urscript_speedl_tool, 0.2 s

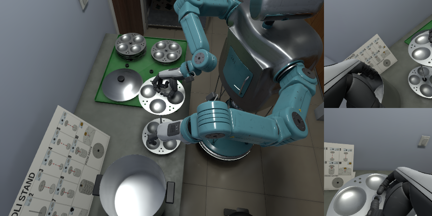R -19 728 499, -32 84 -43, -81 0 59, 8, tips 18 31 107, 18 61 108, 6 45 63. L 21 621 260, 12 99 8, 99 -11 -11, 96, tips 15 12 123, 21 -106 124, 4 -106 125. Base. Camera 989, -2 86 52, 100 2 0

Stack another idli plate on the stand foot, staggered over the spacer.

speedl(in_tool([0.135, -0.110, 0.116, 0.32, -0.01, -0.49]), a=5) # right
rq_move(255) # right
set_thumb([0.000, 0.000, 0.000]) # right
set_index([0.000, 0.000, 0.000]) # right
set_middle([0.000, 0.000, 0.000]) # right
speedl(in_tool([0.000, 0.000, 0.000, 0.00, 0.00, 0.00]), a=5) # left
rq_move(0) # left
set_thumb([0.000, 0.000, 0.000]) # left
set_index([0.000, 0.000, 0.000]) # left
set_middle([0.000, 0.000, 0.000]) # left
set_base([0.000, 0.000, 0.00])
